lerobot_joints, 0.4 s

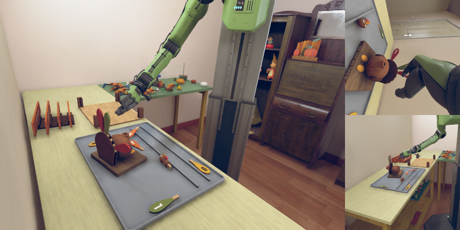R joints -23 35 86 10 -22, 429 -403 182, 68 -46 -57, 67 70 24, 25, tips 15 19 125, 15 75 125, 6 43 74, -10 40 66. Torso joints 931. Base. Camera 1066 87 495, -86 -34 -37, -39 92 6
{"j1.pos": -23.0, "j2.pos": 35.4, "j3.pos": 85.8, "j4.pos": 9.9, "j5.pos": -21.7, "grip.pos": 26, "thumb_x.pos": 14.6, "thumb_y.pos": 19.0, "thumb_z.pos": 124.6, "index_x.pos": 15.1, "index_y.pos": 74.7, "index_z.pos": 125.2, "middle_x.pos": 6.1, "middle_y.pos": 43.1, "middle_z.pos": 74.4, "ring_x.pos": -10.0, "ring_y.pos": 40.3, "ring_z.pos": 66.2, "t1.pos": 931.0, "forward.pos": 0.0, "left.pos": 0.0, "turn_left.pos": 0.0}

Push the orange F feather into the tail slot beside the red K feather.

{"j1.pos": -22.9, "j2.pos": 35.2, "j3.pos": 85.9, "j4.pos": 9.7, "j5.pos": -22.0, "grip.pos": 26, "thumb_x.pos": 14.7, "thumb_y.pos": 19.1, "thumb_z.pos": 124.7, "index_x.pos": 14.9, "index_y.pos": 73.7, "index_z.pos": 125.8, "middle_x.pos": 6.1, "middle_y.pos": 43.2, "middle_z.pos": 74.6, "ring_x.pos": -10.0, "ring_y.pos": 40.3, "ring_z.pos": 66.3, "t1.pos": 930.9, "forward.pos": 0.0, "left.pos": 0.0, "turn_left.pos": -3.1}
